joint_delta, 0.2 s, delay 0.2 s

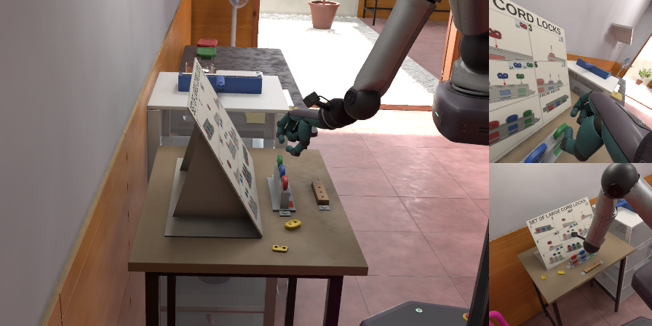R joints -57 48 -18 115 97 -42 0, 497 166 869, 43 -1 -90, 57 -77 27, 10, tips 17 29 106, 18 65 108, 6 43 75, -10 40 66, -21 39 60. Torso joints 695. Base. Camera 359 1542 1373, 15 -92 -37, -98 -18 4

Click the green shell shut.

R522495517483506493271500t500499499i500500500m499500500r500500499l500500500 B500500500
